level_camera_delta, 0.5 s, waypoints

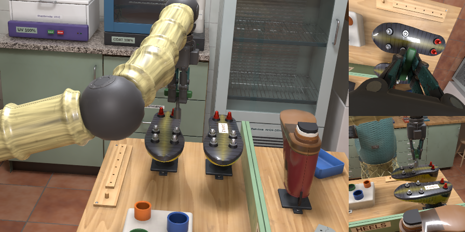R 35 502 1293, 1 100 1, 17 -1 99, 15. Camera 763, 2 40 92, 100 -5 0

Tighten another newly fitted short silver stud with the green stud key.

R500522486499395500485
